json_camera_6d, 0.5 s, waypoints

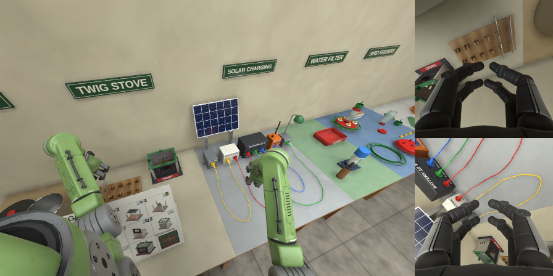R 206 174 697, 0 39 92, -25 89 -37, 15, tips 18 -16 146, 18 16 146, -18 15 147, -18 -16 147. L -504 172 709, -7 58 81, -100 -8 -3, 8, tips 18 17 145, 18 -8 144, -18 -8 144, -18 8 144. Base. Camera 819, 0 -74 -67
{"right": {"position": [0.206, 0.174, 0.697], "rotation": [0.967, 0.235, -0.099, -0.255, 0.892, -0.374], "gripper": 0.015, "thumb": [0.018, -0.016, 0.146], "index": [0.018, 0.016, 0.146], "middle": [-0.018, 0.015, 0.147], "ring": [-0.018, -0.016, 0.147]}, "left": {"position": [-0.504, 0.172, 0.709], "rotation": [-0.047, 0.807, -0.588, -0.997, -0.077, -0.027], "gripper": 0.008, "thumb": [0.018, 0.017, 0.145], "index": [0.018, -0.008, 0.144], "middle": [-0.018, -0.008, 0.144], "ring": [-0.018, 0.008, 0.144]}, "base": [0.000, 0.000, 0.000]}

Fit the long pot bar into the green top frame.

{"right": {"position": [0.206, 0.174, 0.697], "rotation": [0.967, 0.235, -0.100, -0.255, 0.892, -0.374], "gripper": 0.016, "thumb": [0.018, -0.015, 0.146], "index": [0.018, 0.016, 0.146], "middle": [-0.018, 0.016, 0.147], "ring": [-0.018, -0.016, 0.147]}, "left": {"position": [-0.584, 0.279, 0.801], "rotation": [0.346, 0.629, -0.696, -0.938, 0.234, -0.254], "gripper": 0.015, "thumb": [0.018, 0.016, 0.147], "index": [0.018, -0.015, 0.147], "middle": [-0.018, -0.015, 0.147], "ring": [-0.018, 0.015, 0.147]}, "base": [0.000, 0.000, 0.000]}
